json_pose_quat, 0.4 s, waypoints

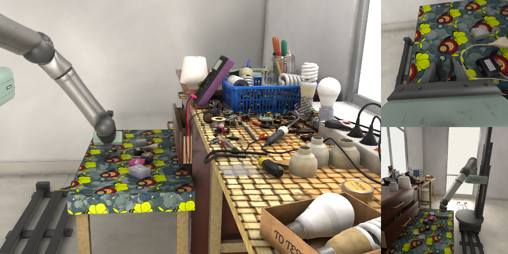R 352 622 454, 1 77 -64, 100 -2 0, 47. Base. Camera 513 -994 1005, 10 96 -28, 99 -10 1
{"arm": {"position": [0.352, 0.622, 0.454], "rotation": [0.298, -0.647, -0.634, -0.301], "gripper": 0.047}, "base": [0.000, 0.000, 0.000]}

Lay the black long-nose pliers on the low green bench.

{"arm": {"position": [0.353, 0.620, 0.437], "rotation": [0.299, -0.647, -0.634, -0.301], "gripper": 0.037}}
